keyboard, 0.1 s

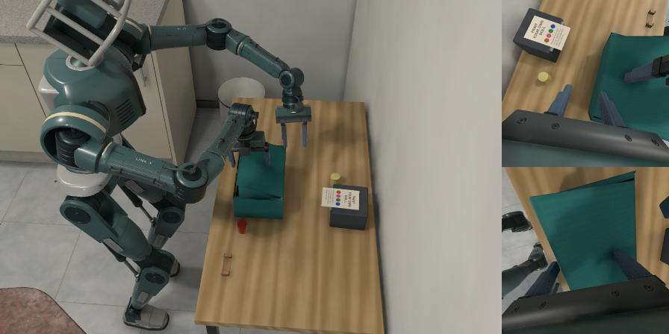R -33 1221 1138, 10 99 -1, 99 -10 -11, 101. L 111 1185 1186, 5 86 -50, -100 8 3, 50. Base. Camera 1346, -2 74 68, 100 3 0

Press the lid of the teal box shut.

R> x1
